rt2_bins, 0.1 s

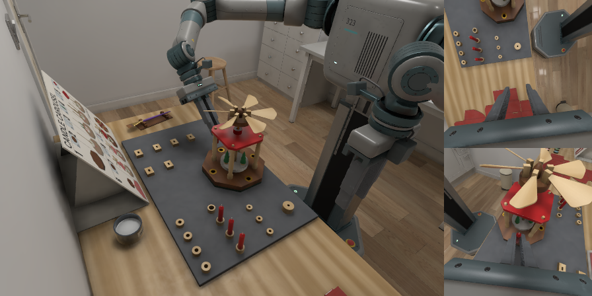R 556 -131 109, -17 62 -77, 96 26 0, 11. L 519 330 225, 1 0 -100, -100 -1 -1, 45. Base. Camera 953 495 622, -44 -65 -62, -85 52 6

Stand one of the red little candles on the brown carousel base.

0 127 131 125 128 128 128 255 128 128 128 128 128 128 166 128 128 128
